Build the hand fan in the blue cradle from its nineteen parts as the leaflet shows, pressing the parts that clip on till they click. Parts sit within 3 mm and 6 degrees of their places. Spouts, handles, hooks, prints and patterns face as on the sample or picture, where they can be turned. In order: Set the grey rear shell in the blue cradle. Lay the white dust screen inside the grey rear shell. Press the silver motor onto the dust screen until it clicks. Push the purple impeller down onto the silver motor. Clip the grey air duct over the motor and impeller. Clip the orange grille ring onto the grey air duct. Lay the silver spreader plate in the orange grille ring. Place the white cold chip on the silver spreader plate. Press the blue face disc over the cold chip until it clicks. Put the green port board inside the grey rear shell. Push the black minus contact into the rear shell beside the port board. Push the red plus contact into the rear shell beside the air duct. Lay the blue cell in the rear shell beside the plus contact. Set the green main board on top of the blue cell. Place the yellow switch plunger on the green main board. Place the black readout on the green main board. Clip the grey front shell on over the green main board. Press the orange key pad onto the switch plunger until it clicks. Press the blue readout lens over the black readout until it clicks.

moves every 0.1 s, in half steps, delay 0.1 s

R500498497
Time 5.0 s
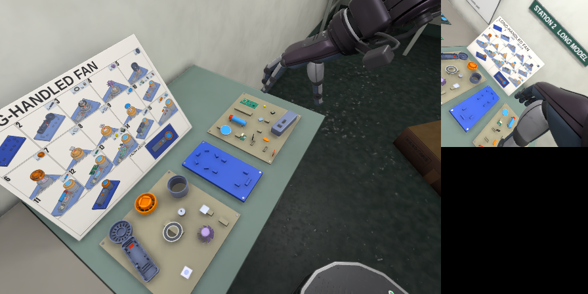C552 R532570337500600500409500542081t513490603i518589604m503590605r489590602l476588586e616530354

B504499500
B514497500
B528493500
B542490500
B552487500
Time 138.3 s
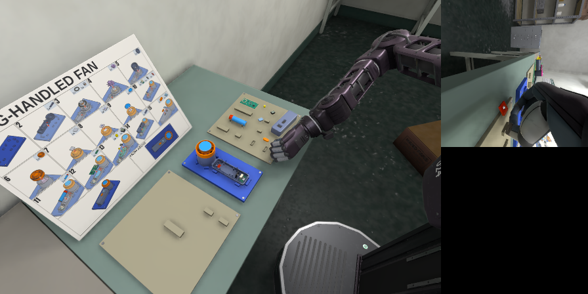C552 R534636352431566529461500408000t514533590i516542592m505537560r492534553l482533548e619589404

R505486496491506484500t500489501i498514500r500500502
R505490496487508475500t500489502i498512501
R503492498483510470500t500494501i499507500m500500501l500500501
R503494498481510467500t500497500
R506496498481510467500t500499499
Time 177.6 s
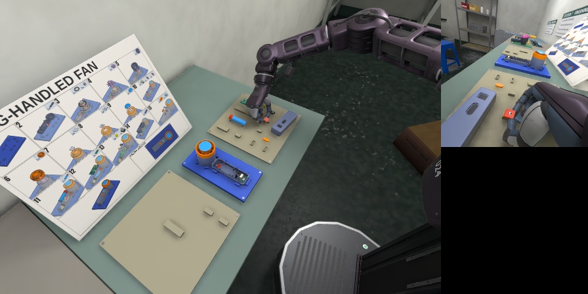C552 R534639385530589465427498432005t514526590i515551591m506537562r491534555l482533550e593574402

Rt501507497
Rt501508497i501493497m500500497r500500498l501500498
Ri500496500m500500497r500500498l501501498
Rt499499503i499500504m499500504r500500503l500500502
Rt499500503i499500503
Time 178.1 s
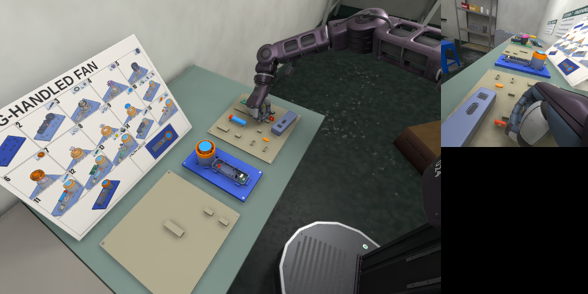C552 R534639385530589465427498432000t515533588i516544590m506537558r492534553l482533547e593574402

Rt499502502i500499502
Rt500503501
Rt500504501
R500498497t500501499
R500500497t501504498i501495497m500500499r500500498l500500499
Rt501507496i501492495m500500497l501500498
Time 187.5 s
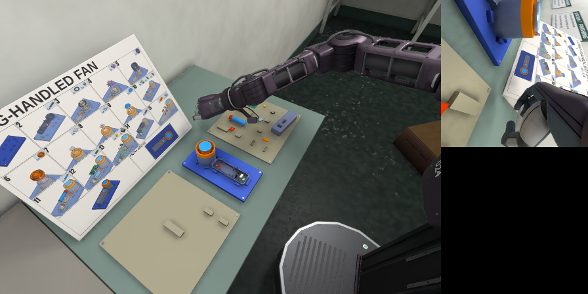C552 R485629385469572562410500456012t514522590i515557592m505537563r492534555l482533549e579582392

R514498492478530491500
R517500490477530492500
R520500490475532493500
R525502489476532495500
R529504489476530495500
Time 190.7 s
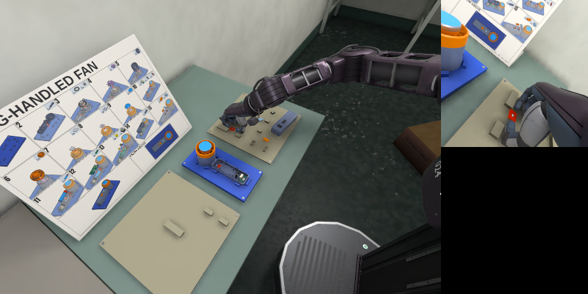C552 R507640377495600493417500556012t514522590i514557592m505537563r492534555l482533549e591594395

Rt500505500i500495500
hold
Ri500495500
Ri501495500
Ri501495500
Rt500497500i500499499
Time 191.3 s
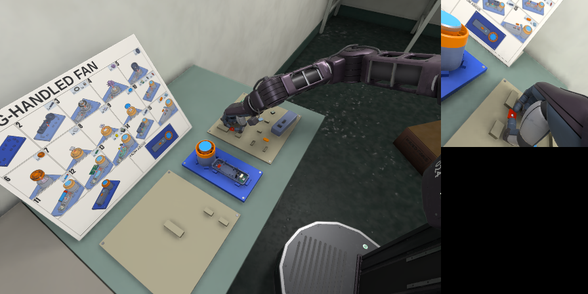C552 R507639377495600493417500556005t514526591i515551592m505537563r492534555l482533549e591594395

Rt500500499i500497498m500500499r500500499
Rt500502498i500497497m501500497r500500497l500500498
Rt501504498i501496498
Rt501504499m500500497
Rm500500497r500500498l501501498
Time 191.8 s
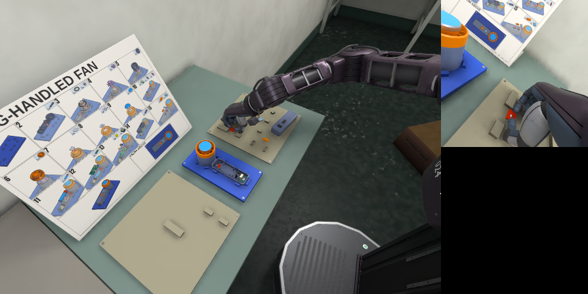C552 R507640377495600493417500556005t515526590i516550591m506537559r492534552l482533548e591594395

Rt500504499r500500498
Ri500496499m500500497r500500498l500500498
hold
R500496497500498500500m500500498r500501498l500500498
R500492497498496501500
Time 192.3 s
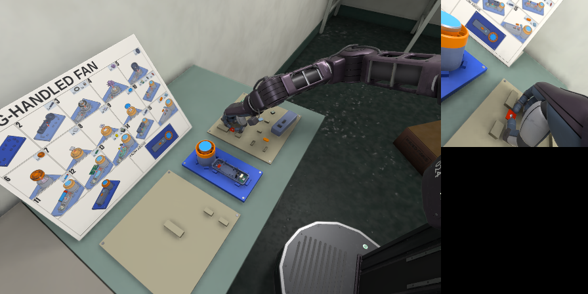C552 R507639377495600493417500556005t515526590i515550592m505537555r492534550l482534545e591594395

R502488499497490502500
R503490498495480504500
R503492498494468502500i501496498m500501499r499501499l500501500
R502494496492462503500e519480516
R502494496490460503500
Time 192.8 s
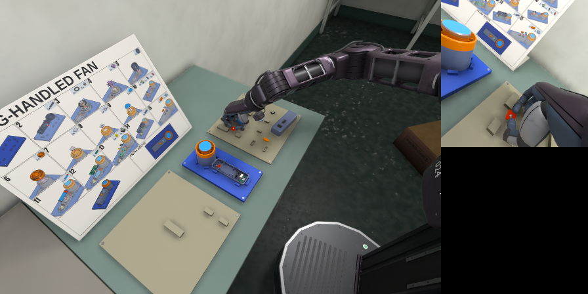C552 R507638376495599488408500539005t515526590i515549592m505538554r491535548l482535544e594592398

R501496494490460503500
R501498494491458502500
R500498493491458502500
R500498493490458500500
R500498493490460500500
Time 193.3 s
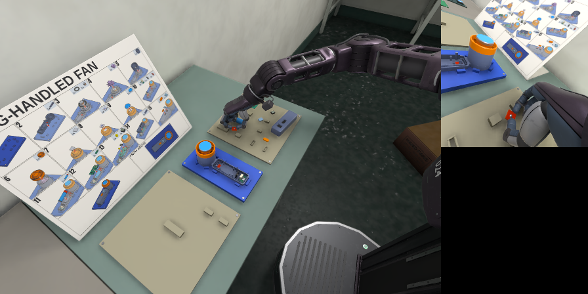C552 R508637375500598478400501504005t515526590i516549592m505538554r491535548l482535544e596589399

R498500491490460500500
R498500491490458497500
R498500491490458497500
R498498491490458497500
R500500490490458497500
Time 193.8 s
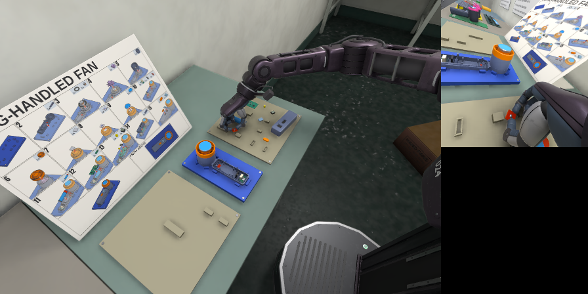C552 R507637374511595472405502470005t515526590i516549592m505538554r491535548l482535544e590590396

R500500490492460496500
R498500491494460495500
R498500491494458495500
R498500491492458493500e436480463
R498502491494458492500e429470458
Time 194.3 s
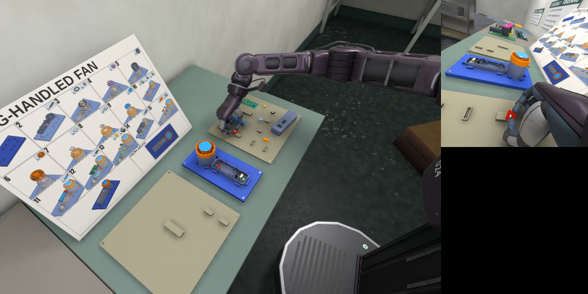C552 R507638372525592471421502439005t515526590i516549592m505538554r491535548l482535544e578590389

R500504490494462492500e426460453
R500504493496470495500e434456454
R500500500499482498500e450456465
R501500502500490500500e463468473
R503504500500494497500e473480470
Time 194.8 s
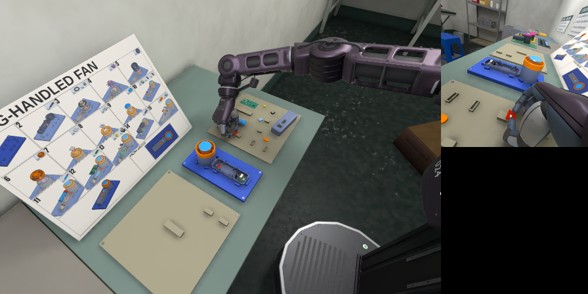C552 R507638371535590475437503423005t514526590i516549591m505538554r491535548l482535544e564580379

R502504499502496499500e479488478
hold
R502500499
hold
hold
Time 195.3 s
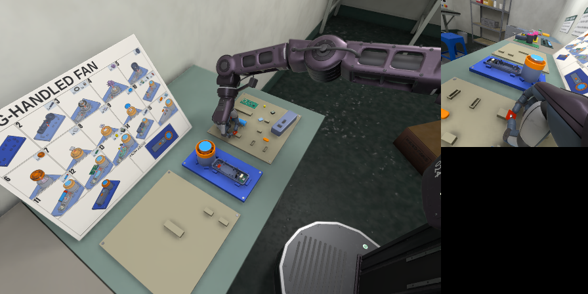C552 R507639371535590476438503421005t514526590i516549591m505538554r491535548l482535544e561578377

hold
R502502496
Rt500501499i500499499
Rt500499500i500501500
Rt500496501i500503500
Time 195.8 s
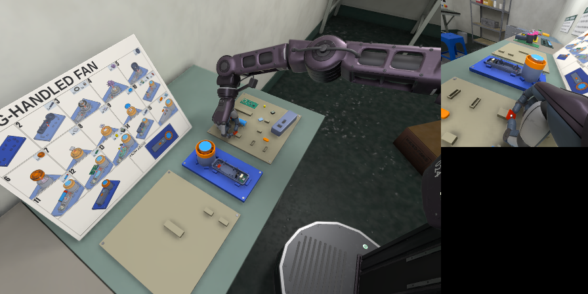C552 R507639371536590476438503421005t514526590i515550591m505538554r491535548l482535544e561578377

Rt500494501i500505500
Rt500496500i499507500m500499504r500499503l500500501
Rm500499506l500498504
Rm500499506
Rt500501500m500500504r500500502l500500502
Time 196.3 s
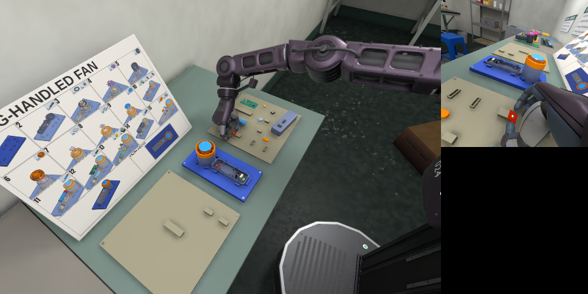C552 R508639371536590476438503421014t514520590i515557591m505537560r491534551l482533547e561578377

R499494498l501500501
R496488501502500503500m500500502r500500502l501500501
R497486500508502511500
R502486499515504521500r500500502l500500501
R506484498521504529500l500500501e566442576
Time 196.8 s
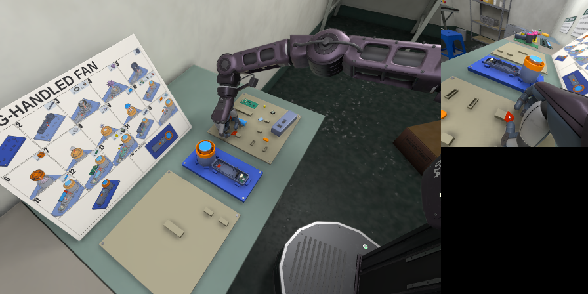C552 R507637372529594480437503422013t514521591i515557591m505536562r491534553l482533549e565572383

R506482495524504532500r500500502l500500501e570462568
R507482492525502534500e567474558
R508484491526502535500
R511486492526504535500
R513486491524504532500
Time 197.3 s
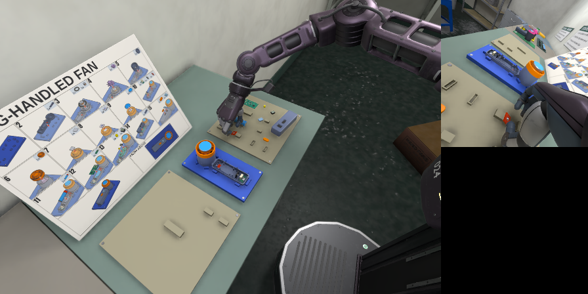C552 R507634372501600501434501425013t514521591i515557591m505536563r491534555l482533550e580563396

R515490489520502527500
R510494490515502521500
R505496494
R502498496
hold
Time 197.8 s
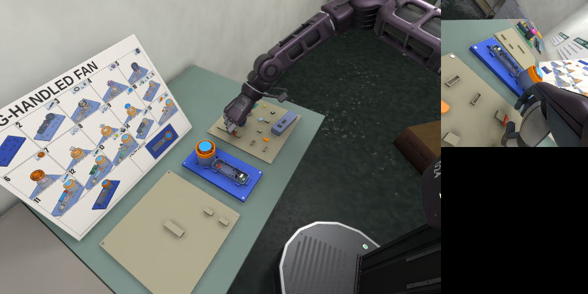C552 R509633371486598512433499426013t514521591i515557591m505536563r491534555l482533550e585556398

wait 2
R502500499 B500501499
R503500500503498500500 B501503498
B502505497
R504498499 B502507496
R506498501500498500500 B503508495
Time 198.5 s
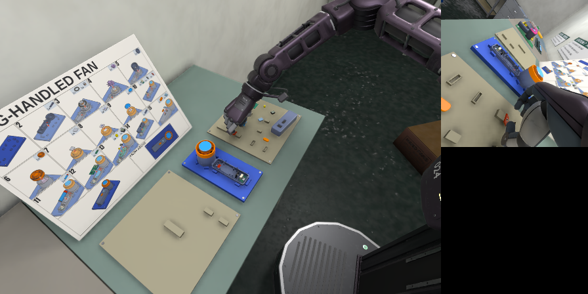C552 R509633371486598513433500426013t514521591i515557591m505536563r491534555l482533550e584556397

R510498503 B503509494
R508498504500496500500 B504510493
R508500504 B504512492
R510498503500496500500 B505513492
R510500503500496500500 B505514491
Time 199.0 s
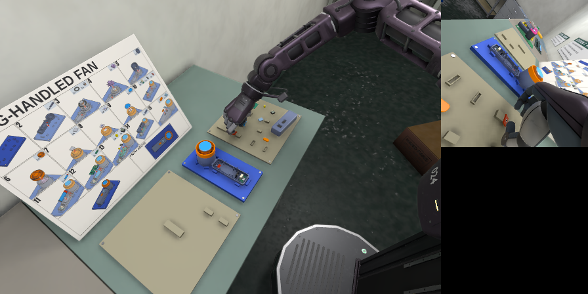C552 R509633371486598512433500426013t514521591i515557591m505536563r491534555l482533550e586557395

R511500504500496500500 B505514490
R512500506500496500500 B505515490
R512498506500496500500 B505516490
R512498505500496500500 B506517489
R509498505500496500500 B506517489
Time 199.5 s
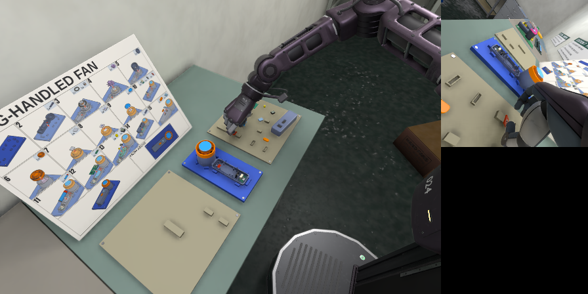C552 R509633371486598512433500426013t514521591i515557591m505536563r491534555l482533550e587559392

R511498504500494500500 B506516489
R511500507 B506516489
R512500505500496500500 B506516489
R512500505500496500500 B506517490
R511498503500494500500e508500503 B505516490
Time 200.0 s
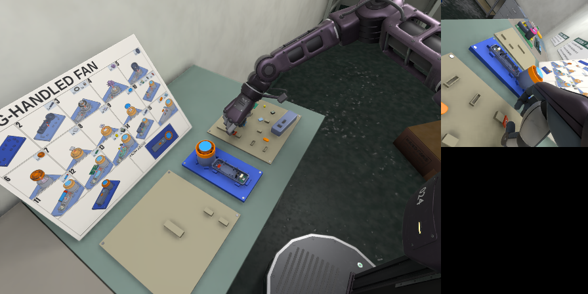C552 R509633370486598512433500426013t514521591i515557591m505536563r491534555l482533550e588560388

R510498505 B505515490
R511498506500496500500 B505513491
R511502506 B505513492
R507500504501496499500 B504512492
R507498502 B503511493
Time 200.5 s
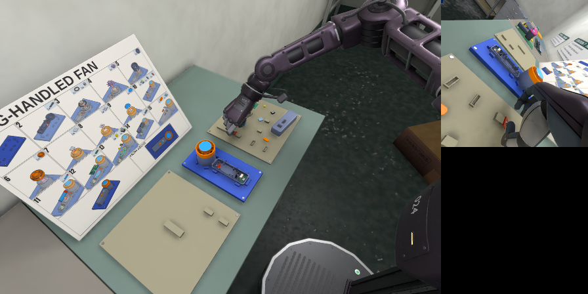C552 R508633370486598512433499426013t514521591i515557591m505536563r491534555l482533550e587561384

R506496500500496500500 B503509494
R507498501 B503508495
R506500503 B503506496
B502505497
B501503498
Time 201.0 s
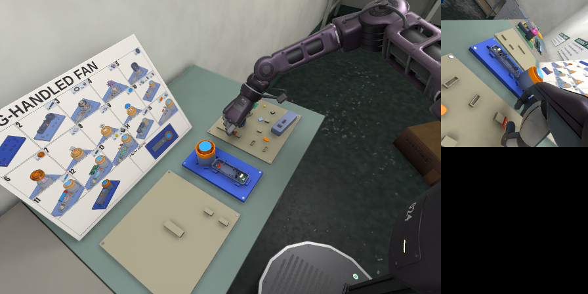C552 R508633370486598512433500426013t514521591i515557591m505536563r491534555l482533550e588561382

R501498499
hold
hold
hold
hold
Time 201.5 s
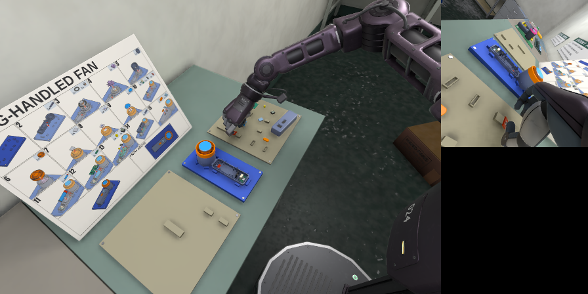C552 R508633370486598512433500426013t514521591i515557591m505536563r491534555l482533550e588561382

R501498496507498507500t500501500i500499500
R503500497513498513500t500504499i500496499m500500499r500500499
R506502500518496521500t500502499i500498499r500499500
R506504500524494527500t501505498i501495498m500500498r500500498l500500499
R506506497526494531500t500499501i500501501m500500501r500500501l500499500
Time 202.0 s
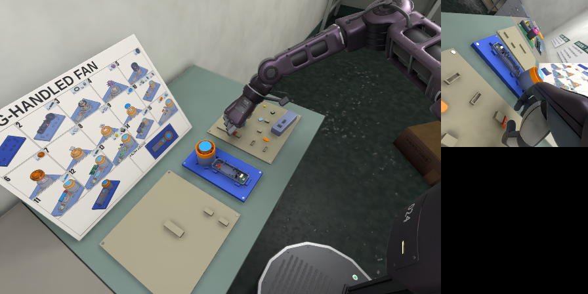C552 R508633371476595520434500424009t514524590i515555591m505536562r491534555l482533550e592561382

R506506497526494531500r500500501e525498503
R503506497523494528500l501500501e516496501
R501506496520494525500t500499500e520512503
R501506493519494524500
R501508493520494525500
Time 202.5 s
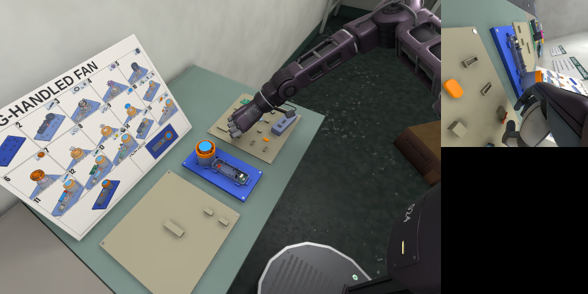C552 R508634371454581536439499421010t514523591i515556592m505536563r492534556l482533550e598563383

R503510500521496527500
R501508501518496521500
R501508501511498514500
hold
hold
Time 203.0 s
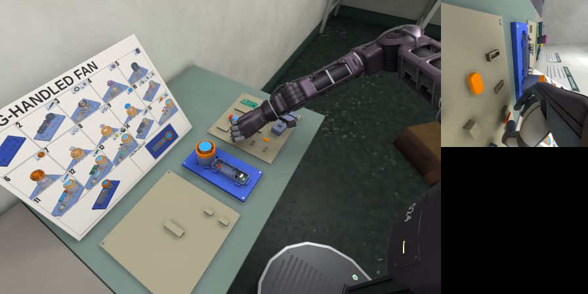C552 R508636371440567544441500419010t514523590i515556592m505536563r492534556l482533550e606577382

hold
hold
R494506500501498501500
R490510501
R489512503
R494508503
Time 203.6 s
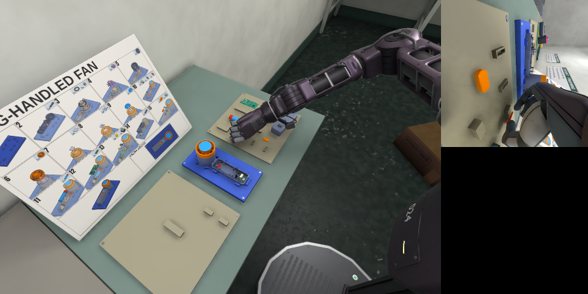C552 R507637371439566543442500419010t514523590i515556592m505536563r492534556l482533550e605578382

R497504500
hold
hold
hold
Rt500505500i500495500
hold
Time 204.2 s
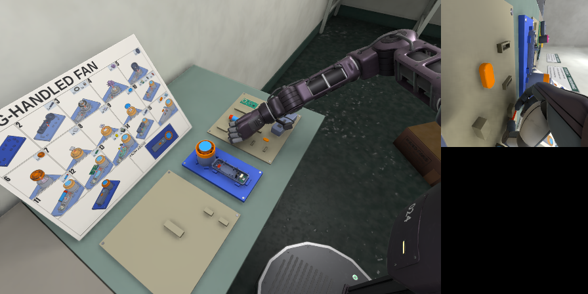C552 R507638372439566543442500419010t514523590i515556592m505536563r492534556l482533550e604578382

Ri500495500
Rt500497500i500499500
Rt501500499i501497498m500500499r500500499
Rt501504498i501494497m500500497r500500497l500500498
Rt501507497i502493496
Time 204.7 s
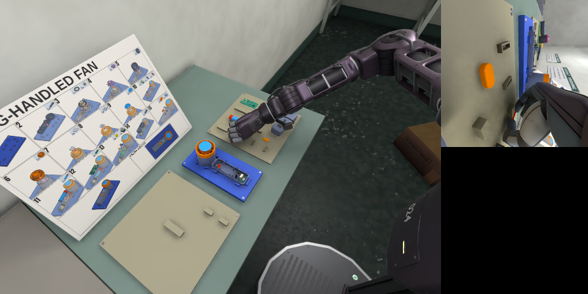C552 R507638372439566543442500419006t515525590i515551591m506536562r492534555l482533550e604578382

Ri501494497m500500497
Rt501507497i501493497m500500497r500500498l501500498
Rr500500498
Rm500500497r500500498l501500498
Rr500500498l500500498
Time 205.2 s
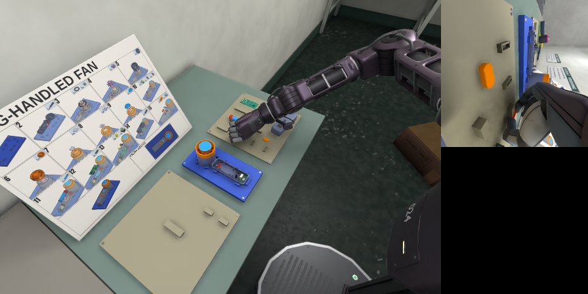C552 R507638372439566543442500419004t515527590i515550591m506537557r492534552l483533547e604578382

hold
Rt500507497m500500498r500500498l500500498
R500494497
R500486497499504496500
R499478496494512492500m500501498r500501499l500501499
R496476496489522486500
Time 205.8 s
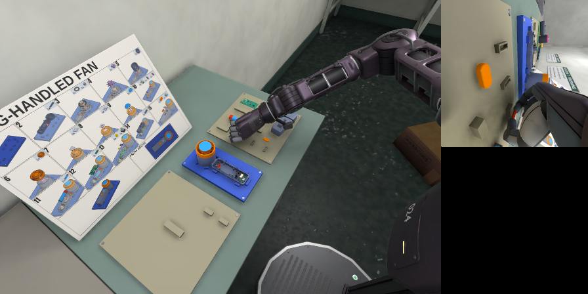C552 R507637372441568544440500420004t514527590i515550591m506537554r492533549l482533544e604577382

R496482496489530486500
R494488497489536489500
R494494497491540492500t501507497r500501499l500501499
R494496497490542493500
R494496497490540493500e480514497
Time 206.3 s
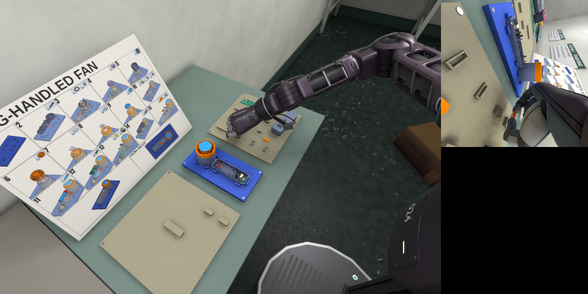C552 R506634372462577551420500440005t514527590i515550591m506538553r492535548l482535543e602581381

R494496497489540494500
R496496499489540494500
R496498499489540494500
R496496499489540494500
R494496497489540497500
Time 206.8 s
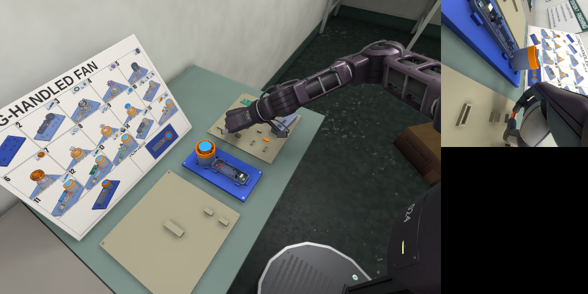C552 R506634372484584552405500470005t515527590i515550591m506538553r492535547l482535543e595584380

R496496499487540499500
R497498500487540499500
R494498500487540499500
R494498500489540500500
R494496500487540501500e470504493
